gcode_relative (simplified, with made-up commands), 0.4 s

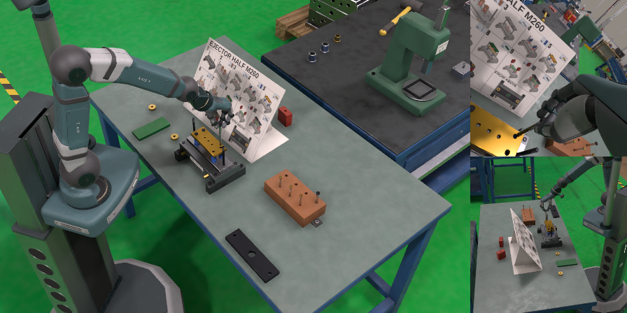R 347 365 238, 0 1 -100, 65 76 1, 5, tips 16 37 125, 24 57 125, 6 57 126. Base. Camera 809 -815 1411, -23 65 -72, 95 32 -1

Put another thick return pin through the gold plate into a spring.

G91 G1 X-0.9 Y-0.2 Z-6.4 A0.0 B0.0 C0.0 S0.0
